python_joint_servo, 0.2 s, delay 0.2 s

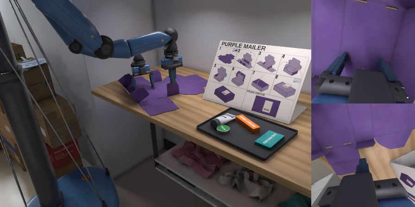R joints -6 30 65 0 -96 -84, 608 -161 100, 0 0 -100, 100 0 0, 0. L joints -15 17 70 14 -83 -76, 517 39 18, 0 -25 -97, -100 0 0, 94. Torso joints 781. Base. Camera 126 -1282 559, 29 86 -43, 93 -36 -9
right.servo_j([-0.102, 0.525, 1.141, 0.002, -1.668, -1.469])
right.gripper.move(0.000)
left.servo_j([-0.267, 0.289, 1.226, 0.247, -1.449, -1.322])
left.gripper.move(0.094)
torso.move(0.781)
base.move(0.000, 0.000, 0.000)

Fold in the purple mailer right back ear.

right.servo_j([-0.160, 0.600, 0.969, -0.027, -1.377, -1.416])
left.servo_j([-0.269, 0.284, 1.194, 0.250, -1.413, -1.330])
torso.move(0.780)
